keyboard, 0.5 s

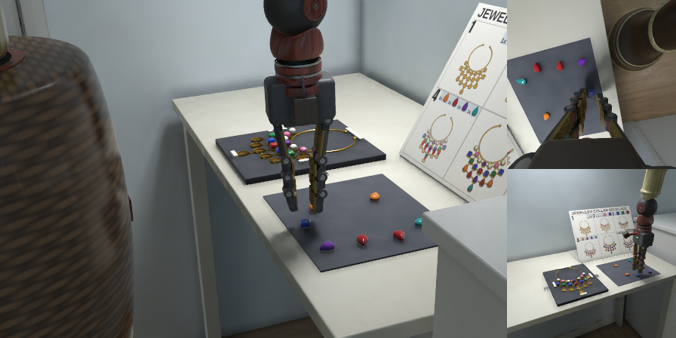R 50 412 855, 1 100 1, -99 1 -10, 22. Camera 1246, -2 39 92, 100 6 0

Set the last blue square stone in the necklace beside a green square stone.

> f4 s4
